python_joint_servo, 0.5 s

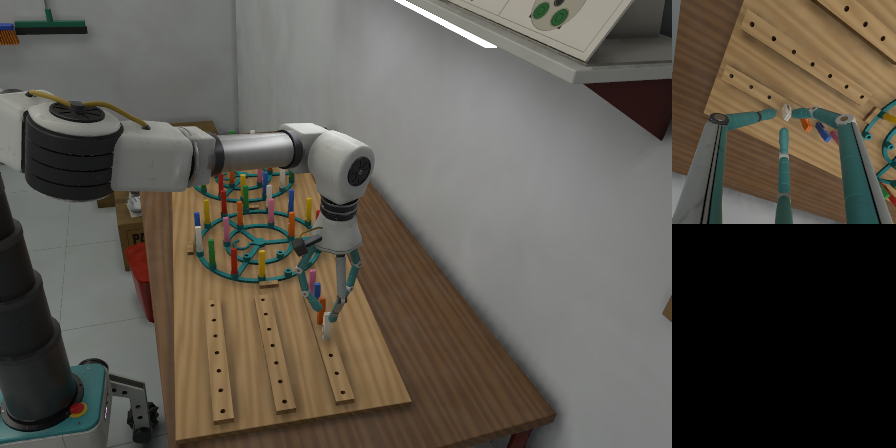R joints 81 48 -94 77 86 -78 -61, 649 -388 104, -1 0 -100, -1 100 0, 28, tips 0 -21 200, 17 10 199, -17 10 199. Torso joints 491. Base. Camera 436 -1111 769, 24 81 -54, 97 -24 7
arm.servo_j([1.413, 0.844, -1.641, 1.350, 1.503, -1.369, -1.062])
arm.gripper.move(0.028)
arm.move_thumb(0.000, -0.021, 0.200)
arm.move_index(0.017, 0.010, 0.199)
arm.move_middle(-0.017, 0.010, 0.199)
torso.move(0.491)
base.move(0.000, 0.000, 0.000)

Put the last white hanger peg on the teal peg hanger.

arm.servo_j([1.396, 0.843, -1.642, 1.346, 1.495, -1.347, -1.062])
arm.gripper.move(0.027)
arm.move_index(0.018, 0.010, 0.199)
